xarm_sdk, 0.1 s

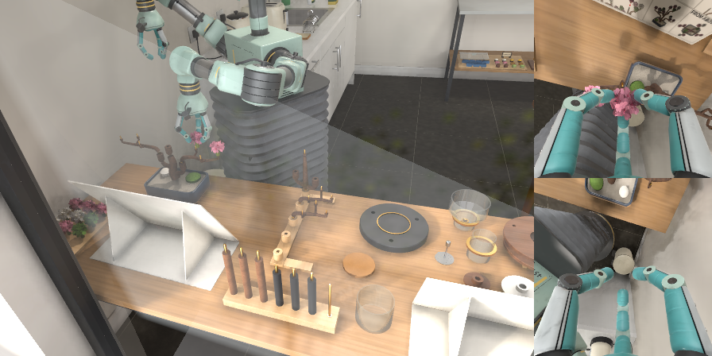R 364 -154 1180, 0 0 -100, 40 -92 0, 33, tips 0 -24 146, 21 12 146, -21 12 146. L 397 189 1002, 5 -2 -100, 100 -7 5, 33, tips 0 26 146, 20 -11 146, -22 -12 146. Base. Camera 751 1253 1577, -40 -72 -57, -84 53 -8
right.set_servo_cartesian([364.3, -153.9, 1180.4, -179.7, 0.0, 23.3])
right.set_gripper_position(196)
right.move_thumb(0.0, -24.2, 146.4)
right.move_index(21.1, 12.3, 146.4)
right.move_middle(-21.5, 12.1, 146.2)
left.set_servo_cartesian([397.2, 189.2, 1001.7, 177.0, 1.0, 85.9])
left.set_gripper_position(196)
left.move_thumb(0.0, 26.0, 146.1)
left.move_index(19.7, -11.0, 146.4)
left.move_middle(-21.6, -11.9, 146.1)
base.move(0.0, 0.0, 0.0)

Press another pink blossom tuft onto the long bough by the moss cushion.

right.set_servo_cartesian([363.9, -153.7, 1180.6, -179.7, 0.0, 23.3])
right.set_gripper_position(198)
right.move_thumb(0.0, -24.1, 146.4)
right.move_index(21.2, 12.4, 146.4)
right.move_middle(-21.8, 12.3, 146.2)
left.set_servo_cartesian([397.1, 189.0, 1000.7, 177.1, 0.9, 86.0])
left.set_gripper_position(109)
left.move_thumb(0.0, 8.8, 138.6)
left.move_index(2.6, 0.8, 137.6)
left.move_middle(-2.4, 2.9, 135.1)
